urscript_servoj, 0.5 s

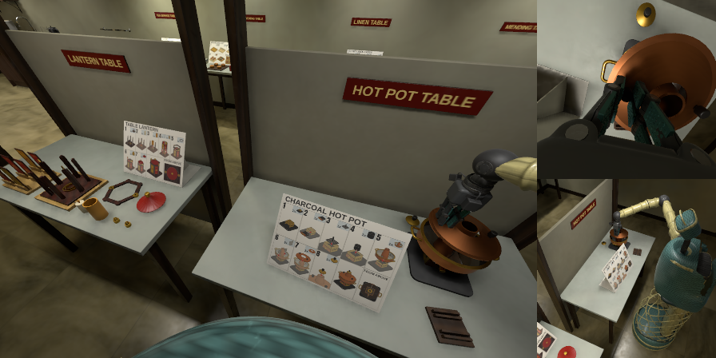R joints 118 60 49 102 -80 -72 38, 726 -432 235, 0 0 -100, -6 -100 0, 16. Torso joints 756. Base. Camera 131 23 812, 71 22 -67, 29 -96 0
servoj([2.0534, 1.0557, 0.8545, 1.7719, -1.3921, -1.2535, 0.6588])
rq_move(218)
set_torso([0.756])
set_base([0.000, 0.000, 0.0000])

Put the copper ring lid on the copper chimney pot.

servoj([2.0298, 1.0200, 0.8110, 1.7795, -1.4591, -1.2231, 0.7112])
rq_move(255)
set_base([0.000, 0.000, 0.0001])
